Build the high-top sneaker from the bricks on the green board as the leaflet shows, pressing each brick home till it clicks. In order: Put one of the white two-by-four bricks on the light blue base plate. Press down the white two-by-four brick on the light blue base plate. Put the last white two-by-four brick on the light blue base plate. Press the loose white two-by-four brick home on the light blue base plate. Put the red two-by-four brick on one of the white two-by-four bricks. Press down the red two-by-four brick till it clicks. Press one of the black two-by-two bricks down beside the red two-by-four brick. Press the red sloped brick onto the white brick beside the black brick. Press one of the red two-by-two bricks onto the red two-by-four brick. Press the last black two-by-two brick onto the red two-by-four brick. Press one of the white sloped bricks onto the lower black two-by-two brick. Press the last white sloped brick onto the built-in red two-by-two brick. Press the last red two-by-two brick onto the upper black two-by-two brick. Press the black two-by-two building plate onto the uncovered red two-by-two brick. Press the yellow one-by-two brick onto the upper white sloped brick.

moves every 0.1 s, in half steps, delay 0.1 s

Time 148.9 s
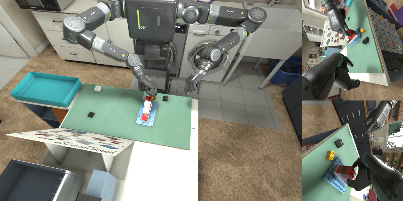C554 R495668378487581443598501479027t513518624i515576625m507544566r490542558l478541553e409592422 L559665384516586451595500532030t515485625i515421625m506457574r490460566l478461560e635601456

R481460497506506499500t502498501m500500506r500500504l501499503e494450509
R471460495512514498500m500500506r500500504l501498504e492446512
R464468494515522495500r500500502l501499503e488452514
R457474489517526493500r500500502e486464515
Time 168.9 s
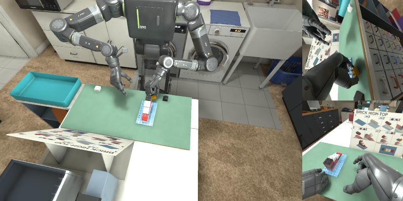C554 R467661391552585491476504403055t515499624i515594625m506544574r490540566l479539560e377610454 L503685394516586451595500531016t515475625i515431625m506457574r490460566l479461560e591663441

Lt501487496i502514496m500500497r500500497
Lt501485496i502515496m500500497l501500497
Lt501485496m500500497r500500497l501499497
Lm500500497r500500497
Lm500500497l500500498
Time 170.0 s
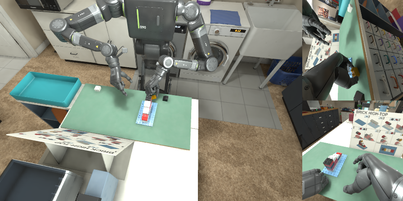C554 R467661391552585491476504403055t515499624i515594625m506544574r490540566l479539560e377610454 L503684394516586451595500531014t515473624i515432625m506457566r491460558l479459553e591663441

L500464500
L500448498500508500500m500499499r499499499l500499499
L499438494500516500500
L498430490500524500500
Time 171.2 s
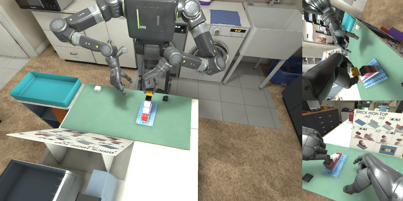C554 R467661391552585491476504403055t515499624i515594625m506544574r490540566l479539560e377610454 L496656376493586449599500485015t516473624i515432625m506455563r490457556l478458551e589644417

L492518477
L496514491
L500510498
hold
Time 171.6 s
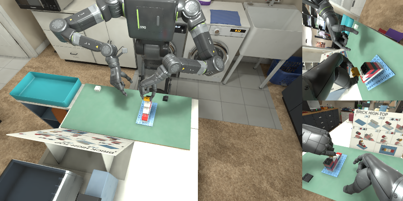C554 R467661391552585491476504403055t515499624i515594625m506544574r490540566l479539560e377610454 L494659372490586450598500481015t516473624i515432625m506455563r490457556l478458551e587645417

hold
hold
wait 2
L502498502500502500500
hold
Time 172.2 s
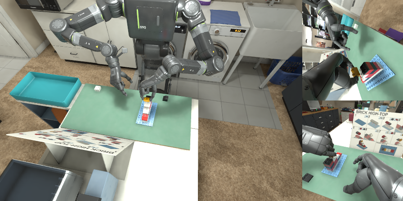C554 R467661391552585491476504403055t515499624i515594625m506544574r490540566l479539560e377610454 L494660371490586450598500481015t516473624i515432625m506455563r490457556l478458551e587645417

hold
hold
L504506501502502502500
L506512501502506502500
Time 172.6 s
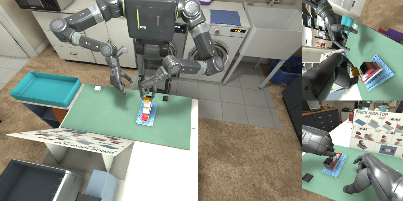C554 R467661391552585491476504403055t515499624i515594625m506544574r490540566l479539560e377610454 L494660371489586450598500479015t516473624i515432625m506455563r490457556l478458551e588645417

L507512503502506502500
L503508504
L501506504
L501504504
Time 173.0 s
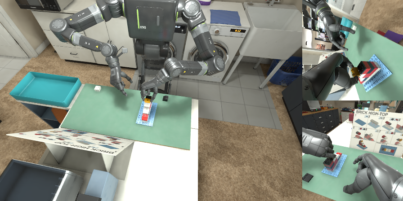C554 R467661391552585491476504403055t515499624i515594625m506544574r490540566l479539560e377610454 L495663371487587452597501477015t516473624i515432625m506455563r490457556l478458551e589645418

L501502504
L501502504
hold
hold
L500502502
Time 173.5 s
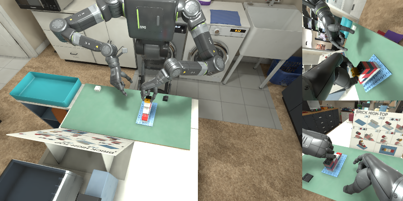C554 R467661391552585491476504403055t515499624i515594625m506544574r490540566l479539560e377610454 L495663372487586451597501477015t515473624i515432625m506455563r490457556l478458551e589646418

hold
hold
hold
L501502506500496500500
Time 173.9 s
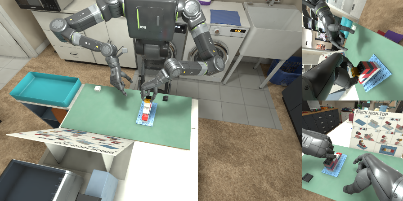C554 R467661391552585491476504403055t515499624i515594625m506544574r490540566l479539560e377610454 L495663372487586451597501477015t515473624i515432625m506455563r490457556l478458551e589646418

L501502508500494500500
hold
hold
L500500502
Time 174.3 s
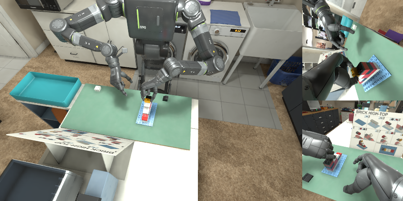C554 R467661391552585491476504403055t515499624i515594625m506544574r490540566l479539560e377610454 L495663372489586451598501479015t515473624i515432625m506455563r490457556l478458551e589646419

hold
Lt504485496
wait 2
L498500500500502500500
L498500498500506500500
hold
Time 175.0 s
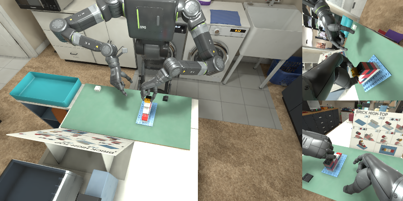C554 R467661391552585491476504403055t515499624i515594625m506544574r490540566l479539560e377610454 L494663372488586451598501478015t516474624i515432625m506455563r490457556l478458551e589646419

L498500500
hold
hold
hold
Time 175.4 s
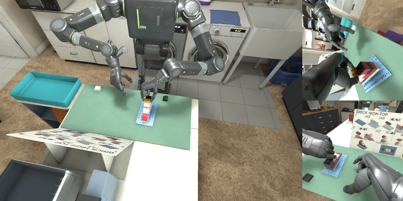C554 R467661391552585491476504403055t515499624i515594625m506544574r490540566l479539560e377610454 L494663372488586451597501477015t516474624i515433625m506455563r490457556l478458551e589646418

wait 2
L498504502t503478494i503520494
L498508502502502500500t503476492i503522492
L498512502t503475492i503523492
L498514502500502502500
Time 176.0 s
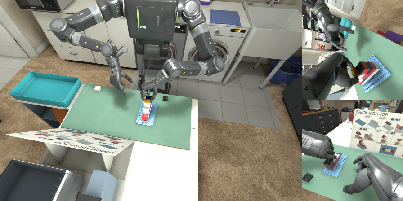C554 R467661391552585491476504403055t515499624i515594625m506544574r490540566l479539560e377610454 L494664372487587452597501476014t516474624i515433625m506455563r490457556l478458551e589646418

L498514502501500504500i504522493
L498514500503500504500
hold
hold
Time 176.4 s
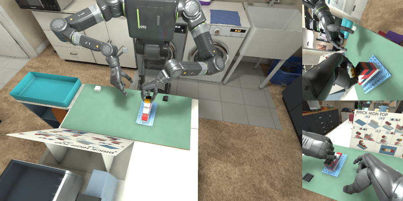C554 R467661391552585491476504403055t515499624i515594625m506544574r490540566l479539560e377610454 L494664372485586452597503476014t515473624i516433625m506455563r490457556l478458551e589646419

L496514501501500496500
L496514501498500490500
hold
hold
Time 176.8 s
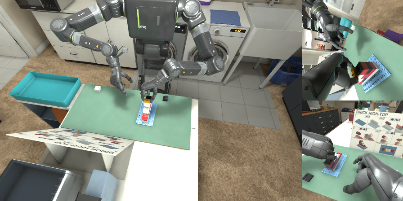C554 R467661391552585491476504403055t515499624i515594625m506544574r490540566l479539560e377610454 L494664372489586450597499477014t515474624i516433625m506455563r490457556l478458551e588646418

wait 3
L498506500t502487497i501511497
L498500500t500499500i500501500
L498500500t500501500i500499500
Lt500501500i501498500
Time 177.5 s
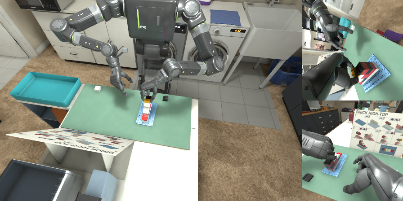C554 R467661391552585491476504403055t515499624i515594625m506544574r490540566l479539560e377610454 L494664372489586451597499476016t515476624i515433625m506455563r490457556l478458551e588646418

L500498500t500501500i500498500
L500494500t500502500i500497500
L500488502t500509500i500491501m500501504r500500503l501502502
L505482505t500516499i500486500m500501506r500501504l500501503
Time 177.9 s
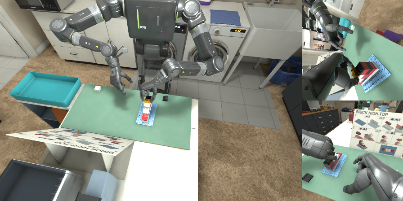C554 R467661391552585491476504403055t515499624i515594625m506544574r490540566l479539560e377610454 L494664372489587451597499476020t515478624i516430625m506455563r490457556l478458551e588645418

L514476510t500518500i500482500m500500507r500503504l501502505
L527472515t500517500i499482500m500500506r500502505l500501504
L545472526t500510500i499488500m500500505r500500504
L561476536m500501504r500500504l500500502
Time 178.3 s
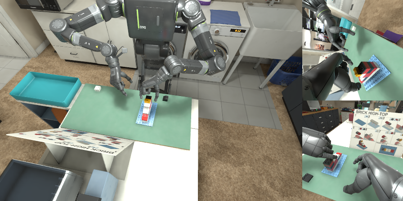C554 R467661391552585491476504403055t515499624i515594625m506544574r490540566l479539560e377610454 L498659374489586451597499476050t515498624i515409626m506456571r490460562l478460556e593643419

L573484542l500500502
L579490544r500500502
L579498544m500500501
L575502543r500500501l501500501
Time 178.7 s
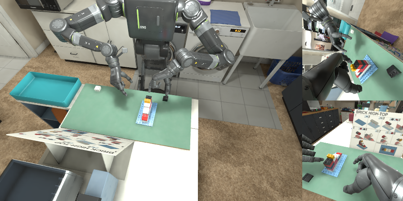C554 R467661391552585491476504403055t515499624i515594625m506544574r490540566l479539560e377610454 L513656382489586451597499476054t515500624i515406625m506457574r490460565l478460558e610638429

L564508537
L550510529
L534512518l500501501
L520512511
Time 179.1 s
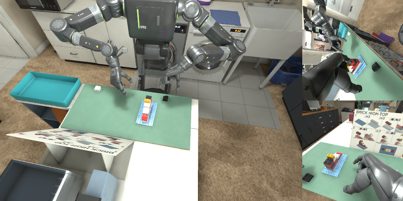C554 R467661391552585491476504403055t515499624i515594625m506544574r490540566l479539560e377610454 L526658389489586451597499476054t515500624i515406625m506457574r490460566l479460559e621631440

L509510506
L503504504
L500502502
hold
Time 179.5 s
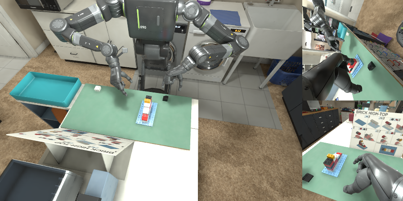C554 R467661391552585491476504403055t515499624i515594625m506544574r490540566l479539560e377610454 L528660390489586451597499476054t515500624i515406625m506457574r490460566l479461560e623630441

hold
hold
hold
hold
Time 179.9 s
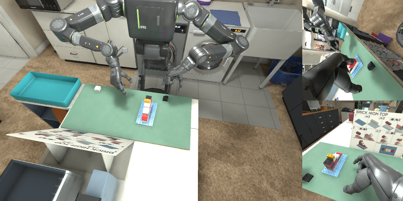C554 R467661391552585491476504403055t515499624i515594625m506544574r490540566l479539560e377610454 L528660390489586451597499476054t515500624i515406625m506457574r490460566l479461560e623630441

L498498500
hold
hold
hold
